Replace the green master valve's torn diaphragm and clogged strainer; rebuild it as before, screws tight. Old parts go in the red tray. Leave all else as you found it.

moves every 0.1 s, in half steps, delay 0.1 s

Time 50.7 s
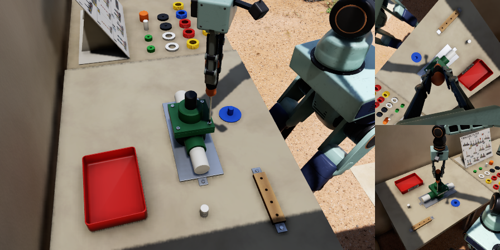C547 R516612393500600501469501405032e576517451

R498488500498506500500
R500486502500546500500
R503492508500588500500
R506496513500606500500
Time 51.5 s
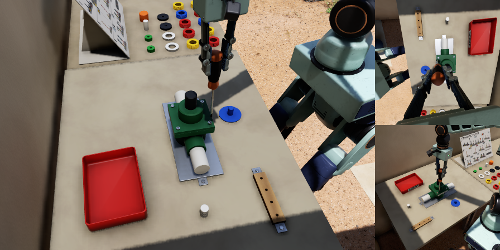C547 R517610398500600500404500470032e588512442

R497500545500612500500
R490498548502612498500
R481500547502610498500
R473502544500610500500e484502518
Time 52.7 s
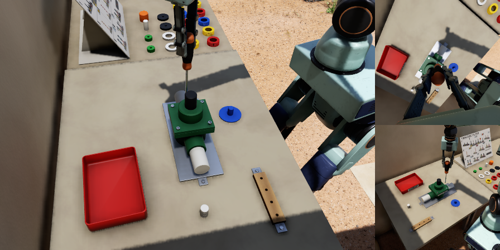C547 R499611417500600500559500581032e578515444

R469502480500612502500
R477502479500610502500
R483504480500612500500
R490502485500612500500
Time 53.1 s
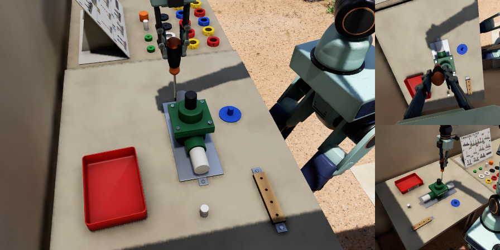C547 R492611413500600500599500510032e571518442

R493502491500604502500
R498500496500564502500
R500500500500524500500
hold
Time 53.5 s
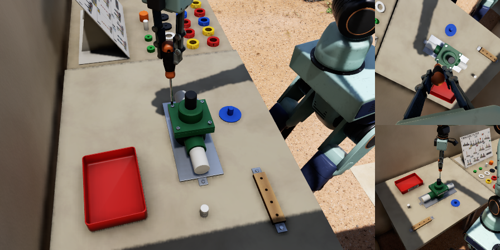C547 R491612410499600500583500444032e571518438

hold
R502500498
R502504496
R502510496
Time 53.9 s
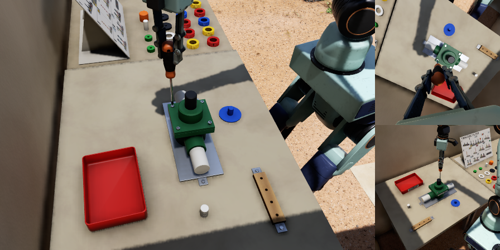C547 R491612410500600500582500443032e571518438

R500514500500492500500e493504509
R502510502500454498500
R500510502500412498500
R500508502500392498500
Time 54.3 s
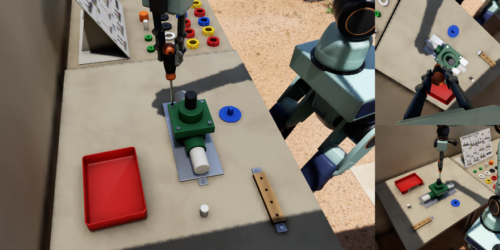C547 R491613410499600500593500463032e570518439

R500508502500388500500
R500508502500386500500e491506523
R498508502500386500500e489508526
R498508502500388500500e489508526
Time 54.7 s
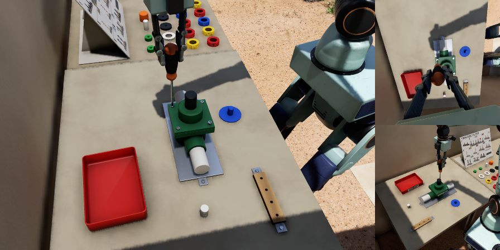C547 R491613410499600500590500544032e569519442

R498508502500388500500
R498508502500388500500
R498508502498386500500
R498508502498388500500e487512530
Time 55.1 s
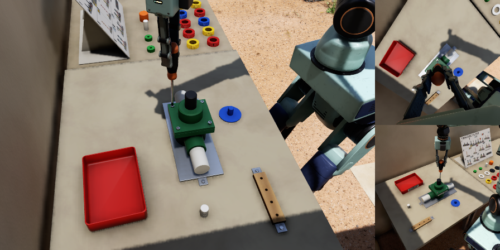C547 R491613410500600500527500596032e567521447

R498508500500388500500e484514532
R498508500500386500500e484514534
R496508500498386500500e484516534
R498506500498388500500e482520536
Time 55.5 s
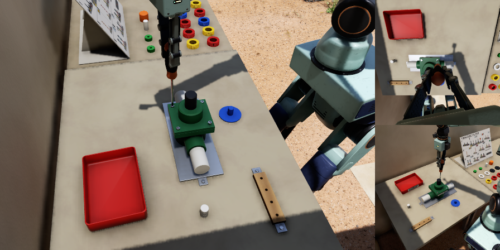C547 R491613410500600501447499585032e564523453

R498506500498388500500
R498506500498388500500
R498506500498388500500
R498506500498386500500e475532539
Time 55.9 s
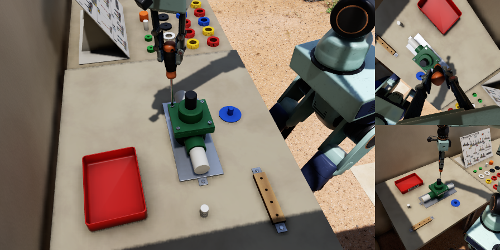C547 R491613410500600500404500528032e561527460

R498506500500388500500
R498506500498388500500e475536539
R498506500498388500500
R498506500498388500500
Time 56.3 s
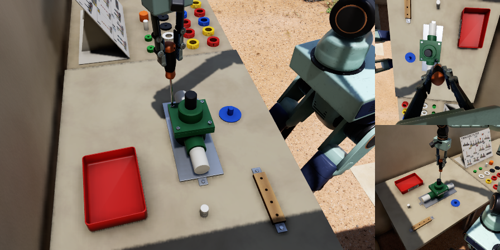C547 R491613410500600500421501439032e556534467

R498506500498394502500e476540533
R498506500498434500500
R498506502496476500500
hold
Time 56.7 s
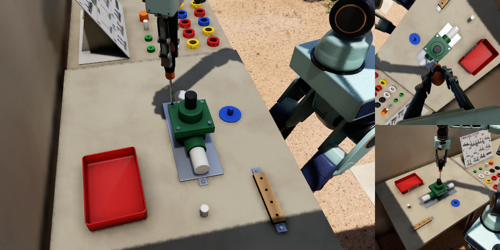C547 R491613410500600501469501405032e551540472

hold
R500496498
R500488498500506500500
R500486498498546500500
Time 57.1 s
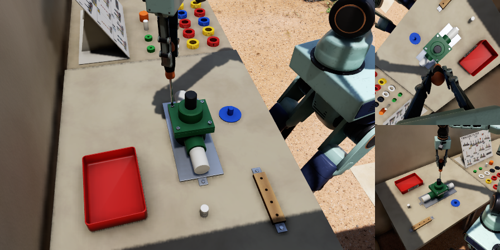C547 R491613410500600500469500405032e551541473

R500494500500588500500
R500498502500608500500e525464473
R498498500500610500500
R498498502500610500500
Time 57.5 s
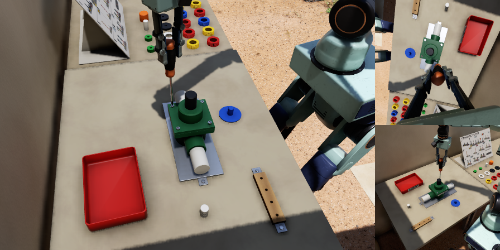C547 R491611410500600500425500434032e555535469

R498500500500610500500e522470467
R500500500500612500500
R500500500500610500500
R500498500500610500500e518478466
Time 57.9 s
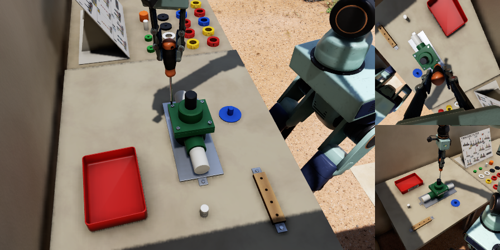C547 R490611410500600499401500511032e561528462

R500500502502610498500
R500500502500612498500
R502498500500612500500e517484472
R502498500502612500500
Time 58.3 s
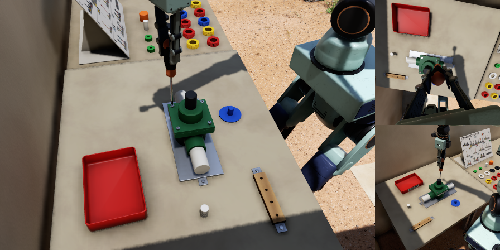C547 R490611410500600500450500587032e564523454

R500500502500612500500
R500500500500610500500
R502500502500612500500e509492479
R500500500502612500500
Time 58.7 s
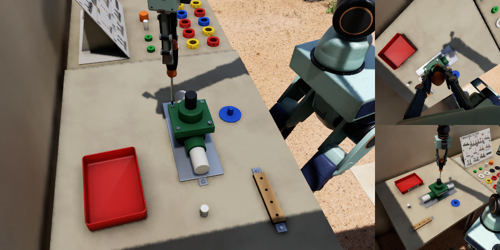C547 R491611410500600500531500595032e567521448

R500500500500612500500
R502500498500612500500
R502500500500612500500
R500500500500610500500e504496485
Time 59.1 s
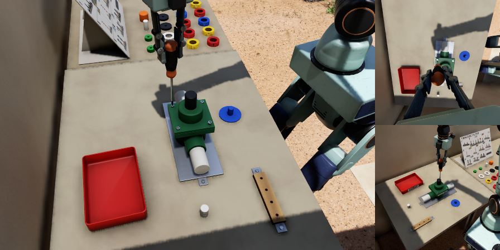C547 R491611410500600500592500540032e569519443

R500498500502610500500
R502500500502610500500
R502500498500604500500
R500500498500566500500
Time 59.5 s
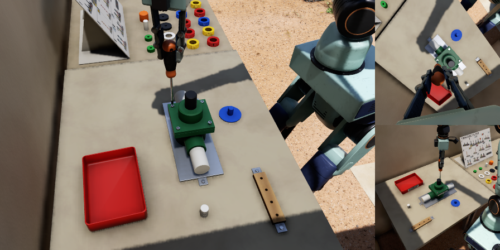C547 R491611410500600500592500460032e570518439

hold
R500500500500504500500
hold
hold
